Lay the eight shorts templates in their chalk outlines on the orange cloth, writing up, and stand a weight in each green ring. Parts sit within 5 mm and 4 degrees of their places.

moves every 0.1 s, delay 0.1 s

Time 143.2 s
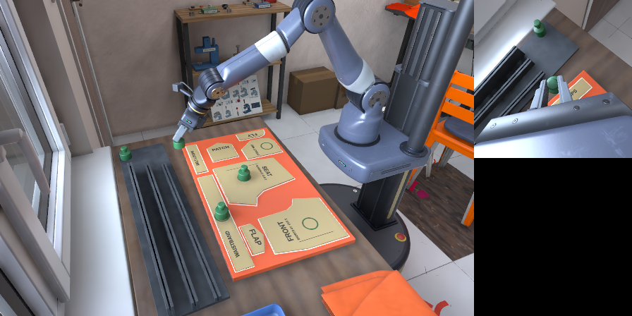C538 R456655477446584509517500599021e554562491

R568499517500515500500
R567500517500514500500
R568501517501513501500
R568503516501512501500
R567506516500511501500
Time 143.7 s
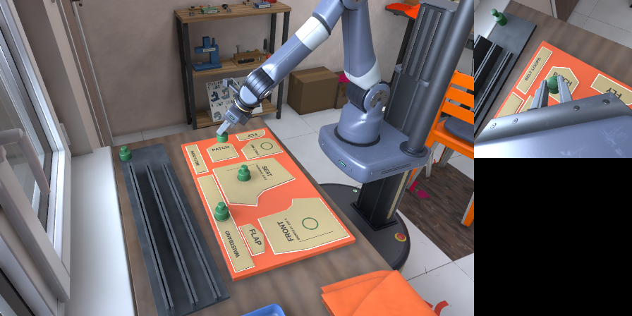C538 R495656487449583524543500590021e580546494

R566508515500509501500
R561511514500505500500
R555514512
R539516509
R522515505
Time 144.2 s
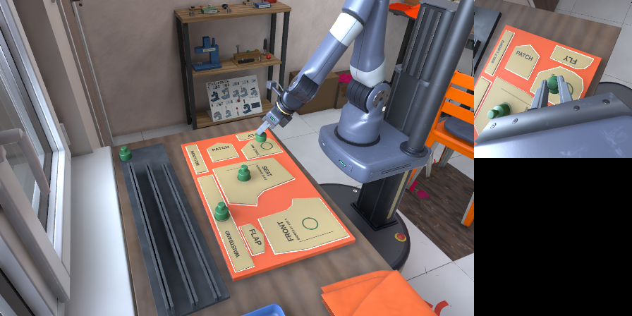C538 R524661493450582528551501586021e593542498

R510510502
hold
hold
hold
R499505502501501500500
R499510502
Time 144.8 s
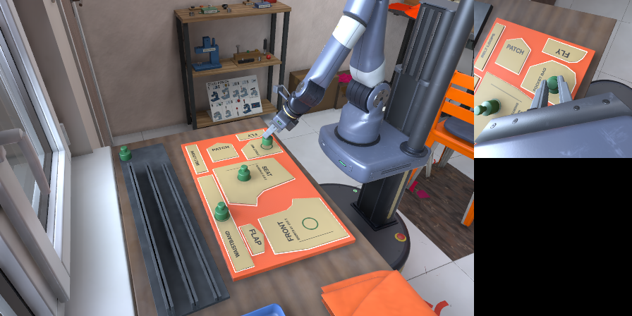C538 R527664494451582528551500586021e592542497

R499509501501500500500
R500505501501500500517
R500502501500500500500
hold
hold
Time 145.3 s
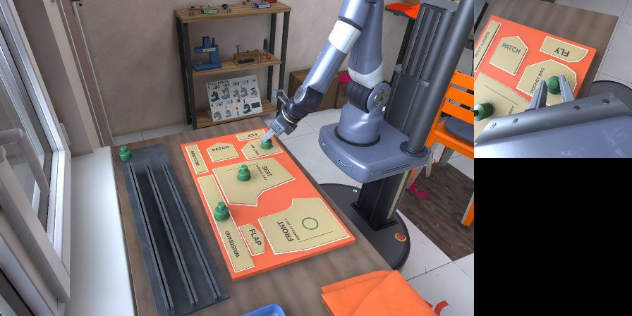C538 R527668494451582530551499586031e587544494

hold
R500494500
R500487500
R500480501
R500477501
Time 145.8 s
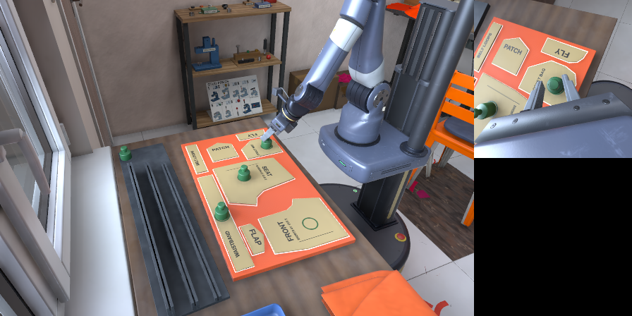C538 R527665494451582530551499586038e593542497

R500484500
R500494500
hold
hold
R494493499
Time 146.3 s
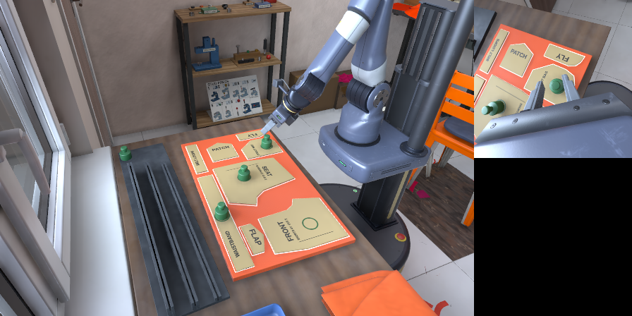C538 R527659494451582530551499586038e597541499

R485487497
R470485496500499499500
R456488496500498499500
R444490495500496499500
R440493494500495498500
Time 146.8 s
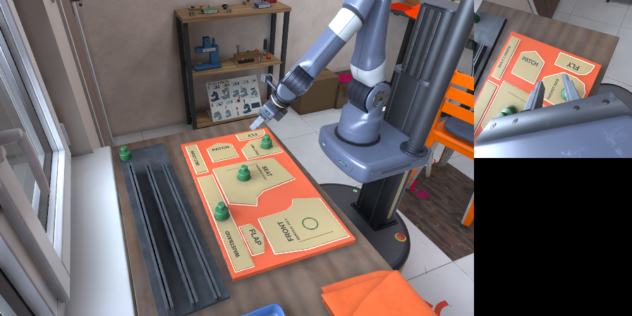C538 R515654493452583529550499587038e593541499

R438495494500494498500
R439496495500493499500
R438497495499492500500
R438499494499491500500
R437500494498491500500
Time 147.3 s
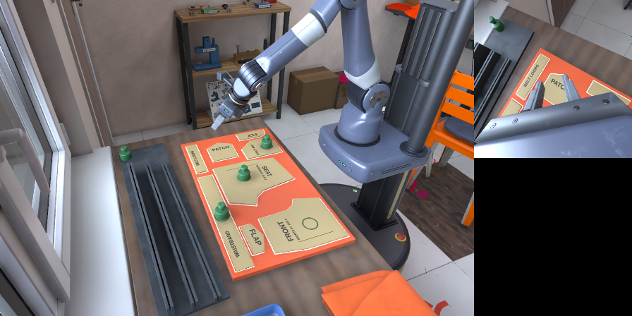C538 R482651489452584523540498592038e573549495

R437500494498490501500
R438501494499489503500
R438502494499489504500
R437503493499488504500
R437503493499487505500
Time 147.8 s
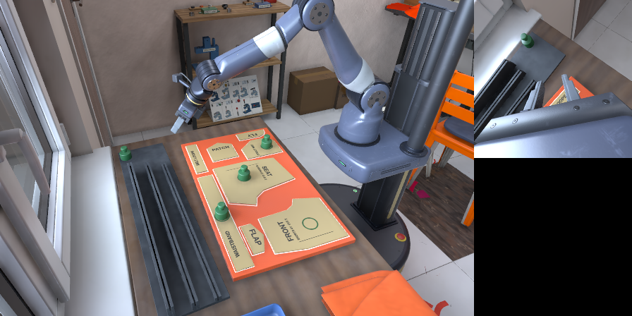C538 R444653485446584510520501598038e548567494

R438505493499486507500
R438507494500486508500
R443509494501486509500
R452511495501487510500
R465512496501490508500
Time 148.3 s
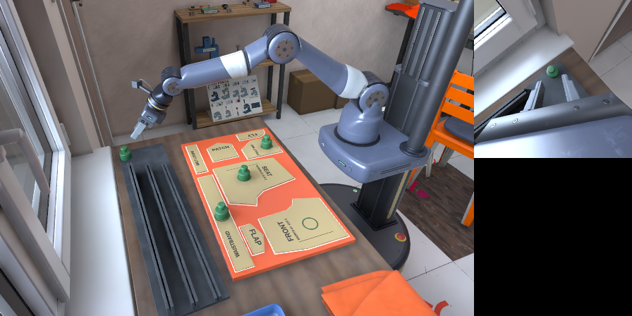C538 R412657481436576495494501600038e530594496

R480512497501495505500
R492507499500498503500
R498502500
hold
hold
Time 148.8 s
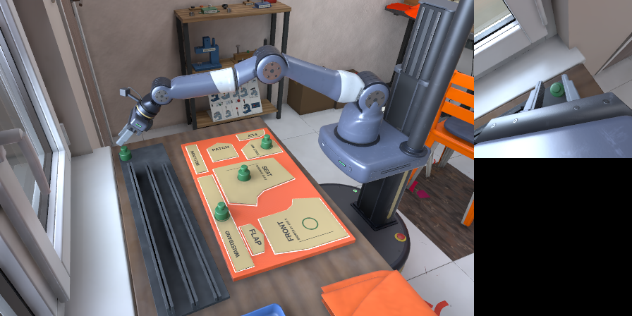C538 R404661480431572491487500599038e526602496

hold
hold
R502509500
R502519500
R502523500
R501518500
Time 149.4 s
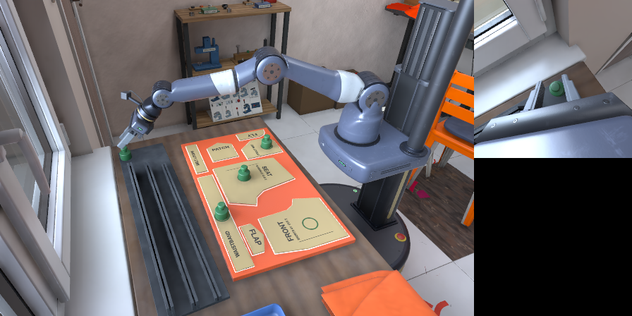C538 R404667480431572491487500599038e526604496

R501510500
hold
hold
R501499500501500500462
hold
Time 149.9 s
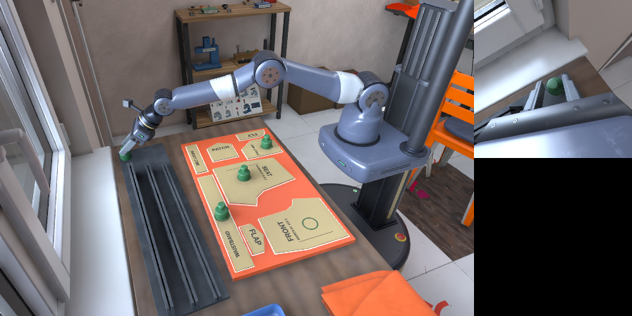C538 R404671480431572491487500599036e525605496

hold
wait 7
R501499501
hold
hold
R501494501
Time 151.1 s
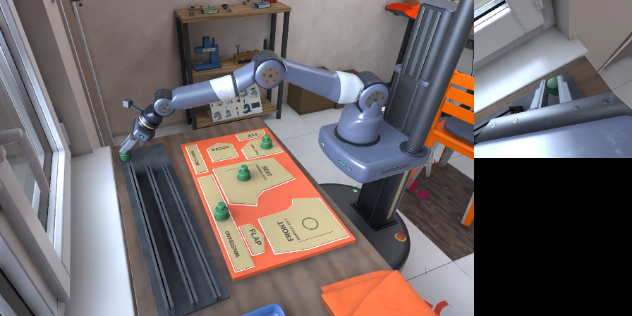C538 R404671479431572491487500599021e525605496

R502487500500499500500
R507477497501495499500
R515469492502490497500
R531466483503485496500
R546469475503482495500
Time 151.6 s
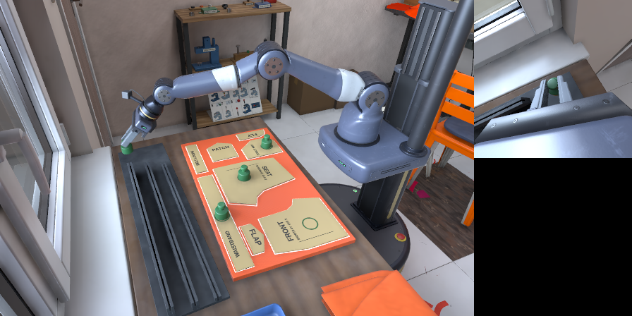C538 R409661477435575486477498597021e528598496

R556475470503480494500
R559483468503480494500
R561489466502481495500
R562492466501481496500
R563494466501481497500
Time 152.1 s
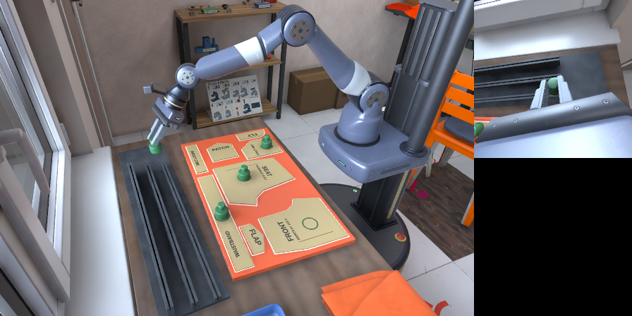C538 R442651459452581468441497581021e547568494

R562496467501481497500
R562498467500482497500
R562500466500482498500
R562501466499482499500
R562502467499482499500
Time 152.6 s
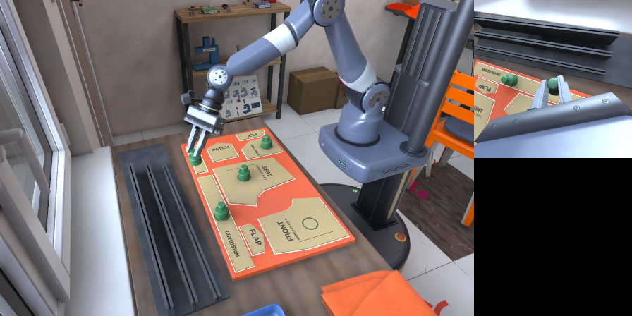C538 R472650443466583456420499559021e560558491

R563503467498482499500
R563504467498482499500
R561505468497483499500
R561506468497483499500
R562507467496482500500
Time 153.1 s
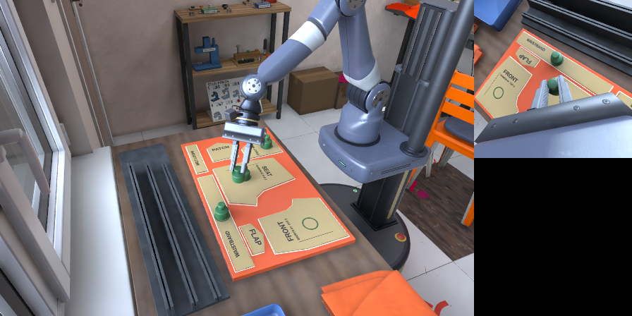C538 R505652426483581444405502531021e572551488

R562508467496482501500
R562510468495482501500
R561512469494482501500
R556513471494483501500
R550515474494484501500
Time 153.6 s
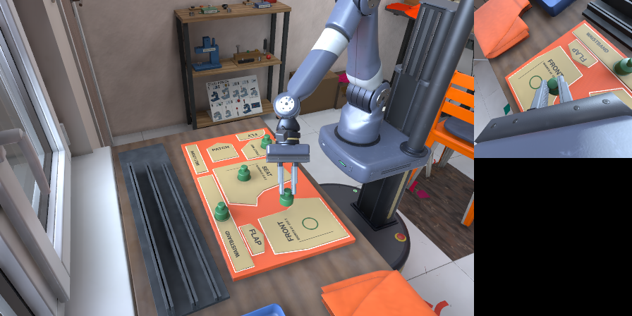C538 R538658409502576435400501498021e580549483

R537516481496488501500
R522514489497492500500
R511509496
hold
hold
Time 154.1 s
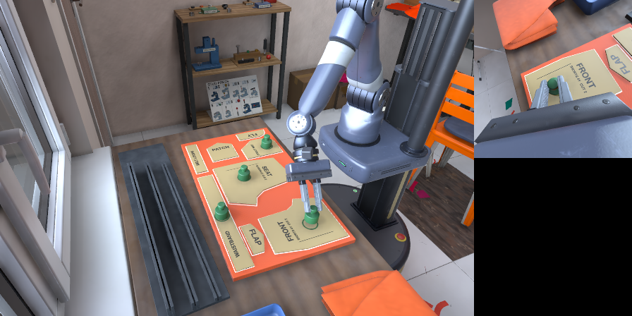C538 R552665402512572432402499482021e579552475

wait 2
R499504499
R499508498
R499508498
R499505499500501500517
hold
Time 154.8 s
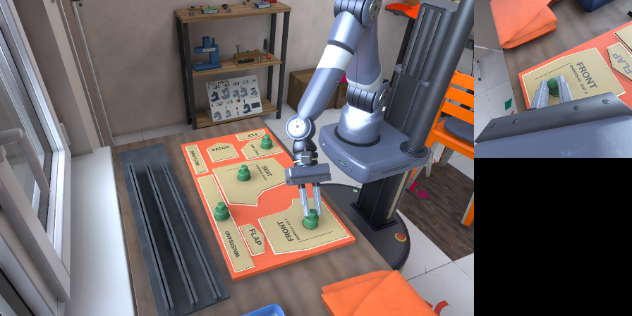C538 R552668401512572432402500483021e577554473

R500500501500500500500
hold
R500498501
R501493501
R501487501
